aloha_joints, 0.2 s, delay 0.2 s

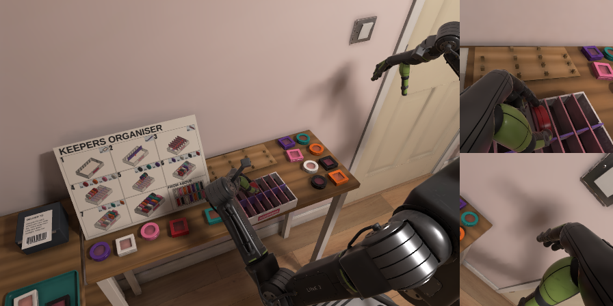R joints 72 65 -33 114 -107 102 -144, 451 -333 1077, 0 0 -100, 100 0 0, 96, tips 15 -12 123, 21 106 124, 4 106 125, -13 107 122, -28 104 102. L joints 22 22 5 97 62 -88 19, 497 198 844, -19 -69 -70, -98 14 13, 23, tips 15 -19 124, 15 -71 125, 7 -44 71, -10 -40 64, -21 -39 57. Torso joints 355. Base. Camera -24 613 1621, 61 -39 -69, -54 -84 -1
[0.389, 0.391, 0.087, 1.699, 1.089, -1.539, 0.335, 0.24, 0.015, -0.019, 0.124, 0.015, -0.071, 0.125, 0.007, -0.044, 0.071, -0.010, -0.040, 0.064, -0.021, -0.039, 0.057, 1.250, 1.128, -0.573, 1.985, -1.874, 1.783, -2.511, 1.00, 0.015, -0.012, 0.123, 0.021, 0.106, 0.124, 0.004, 0.106, 0.125, -0.013, 0.107, 0.122, -0.028, 0.104, 0.102, 0.355, 0.000, 0.000, 0.000]

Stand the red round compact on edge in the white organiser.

[0.392, 0.390, 0.084, 1.701, 1.087, -1.542, 0.341, 0.07, 0.015, -0.025, 0.124, 0.016, -0.066, 0.124, 0.007, -0.044, 0.067, -0.010, -0.041, 0.060, -0.021, -0.040, 0.055, 1.250, 1.129, -0.572, 1.985, -1.874, 1.783, -2.510, 1.00, 0.015, -0.012, 0.123, 0.021, 0.106, 0.124, 0.004, 0.106, 0.125, -0.013, 0.107, 0.122, -0.028, 0.104, 0.102, 0.354, 0.000, 0.000, 0.000]
